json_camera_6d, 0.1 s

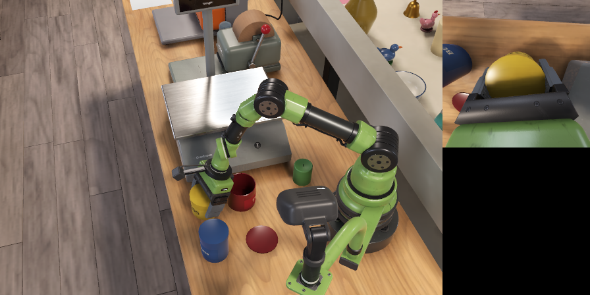R -41 138 1317, -30 77 57, -47 -63 61, 76. Camera 1093, -3 -68 -73
{"arm": {"position": [-0.041, 0.138, 1.317], "rotation": [-0.829, 0.085, -0.552, -0.472, -0.635, 0.612], "gripper": 0.076}}

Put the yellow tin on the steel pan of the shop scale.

{"arm": {"position": [-0.041, 0.129, 1.308], "rotation": [-0.829, 0.084, -0.553, -0.473, -0.634, 0.612], "gripper": 0.066}}
